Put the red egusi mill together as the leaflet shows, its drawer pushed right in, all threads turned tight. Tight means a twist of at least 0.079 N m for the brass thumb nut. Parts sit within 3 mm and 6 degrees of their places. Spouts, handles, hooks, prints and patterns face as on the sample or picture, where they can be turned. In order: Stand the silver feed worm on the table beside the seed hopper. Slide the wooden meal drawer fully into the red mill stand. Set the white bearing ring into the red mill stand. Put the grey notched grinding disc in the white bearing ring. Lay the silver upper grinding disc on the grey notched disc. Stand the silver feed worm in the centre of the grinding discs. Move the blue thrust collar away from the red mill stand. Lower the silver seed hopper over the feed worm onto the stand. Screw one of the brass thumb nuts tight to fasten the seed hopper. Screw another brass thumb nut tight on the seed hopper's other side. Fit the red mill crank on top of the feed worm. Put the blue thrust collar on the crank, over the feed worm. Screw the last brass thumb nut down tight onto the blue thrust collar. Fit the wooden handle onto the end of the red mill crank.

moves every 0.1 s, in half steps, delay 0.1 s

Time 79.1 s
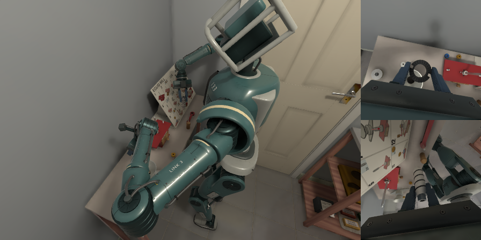C544 R505662457509582443599501516026e565595518 L446661368454587519538500592053e474603284

L554482588502484500500
L558486587500484500500
L553488590500484500500
L537492596502486500500e473502634
L522494602502488500500
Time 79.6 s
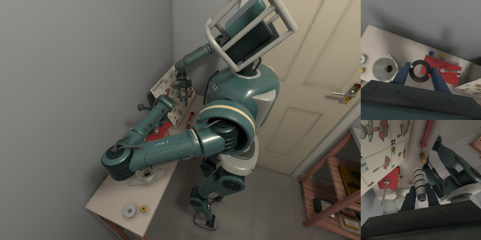C544 R505662457509582443599501516026e565595518 L460657393451587511523500597053e457607318

L508498601500490500500
L499504599500492500500
L494510578502494500500
L494514553502496500500
L495512530
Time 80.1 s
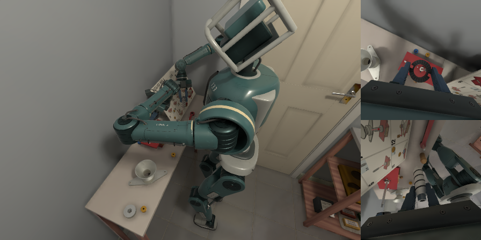C544 R505662457509582443599501516026e566596518 L462657419451587507514500599053e456608348

L497508515
hold
hold
hold
hold
hold
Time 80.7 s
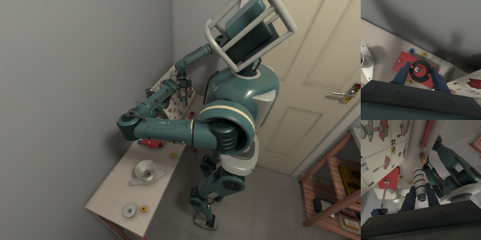C544 R505662457509582443599501516026e566596518 L461659423451587507513500599053e457609352

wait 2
L502510500500498500500
L501520498498496500500
L502526500
L502532500
L500546500
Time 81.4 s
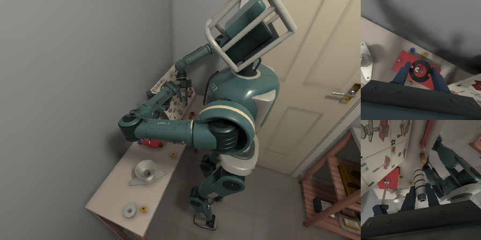C544 R505662457509582443599501516026e566596518 L462664423451587505511501599053e458611352

L500560500
L502574500
L502580500
L502578500
L500574500
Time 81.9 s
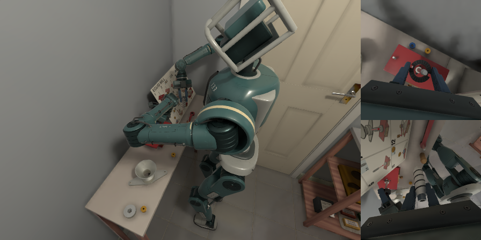C544 R505662457509582443599501516026e566596518 L462683423451587505511501599053e460619353

L500554498
L501538498
L500526500
L500520500
L500510500
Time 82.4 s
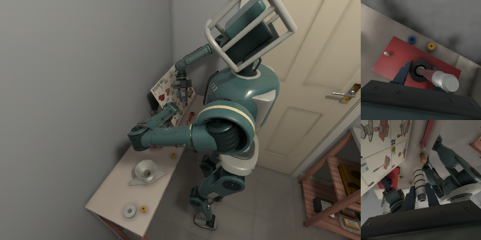C544 R505662457509582443599501516026e566596518 L462696423451587505511501599053e463627353

L502504500
L501504498500500498500
hold
L500504500500500498513
hold
L500504500
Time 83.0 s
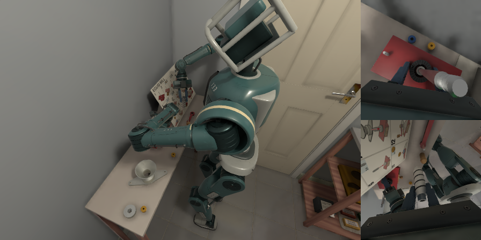C544 R505662457509582443599501516026e566596518 L462696423451587506512500599063e463627353

hold
L502500500
L510488498
L519472491500498500500
L525456465500492502500
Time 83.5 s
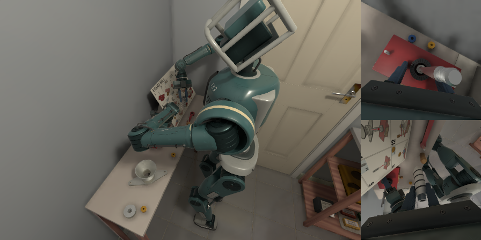C544 R505662457509582443599501516026e566596518 L463694423451587506512500599066e463627353

L526452436500486502500
L518462411500482502500
L510476395499480502512
L501486387499476502500
L495490386499474502500
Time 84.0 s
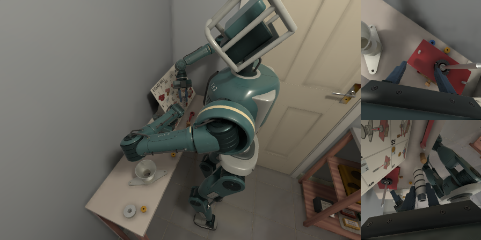C544 R505662457509582443599501516026e566596518 L468684401449586498497500600076e459624341

L489492385499472502500
L485494388499472502500e507484410
L481498387499470502500e512480406
L479498388499470502500
L475500387497470503500
